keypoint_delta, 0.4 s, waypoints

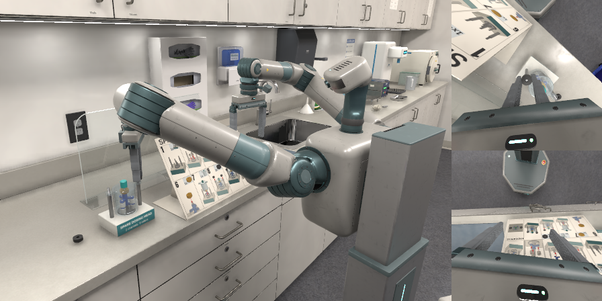R 86 379 1219, 0 100 0, -79 0 -61, 128. L -297 458 1028, 0 100 0, 8 0 -100, 27. Base. Camera 615, 0 34 94, 100 0 0

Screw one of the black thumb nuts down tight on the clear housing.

R500500500500500500500500500 L499501500482501513520501488 B500500500
